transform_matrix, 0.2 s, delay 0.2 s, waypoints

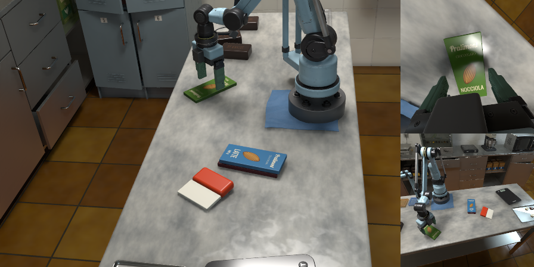R 212 -258 939, -1 0 -100, 20 -98 -1, 84. Camera 739 1073 1757, -27 -77 -58, -91 40 -9
matrix: 0.980 0.200 -0.008 0.212 0.200 -0.980 0.004 -0.258 -0.007 -0.005 -1.000 0.939; gripper: 0.084

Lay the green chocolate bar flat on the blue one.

matrix: 0.979 0.203 -0.009 0.212 0.203 -0.979 0.001 -0.262 -0.008 -0.003 -1.000 0.921; gripper: 0.073
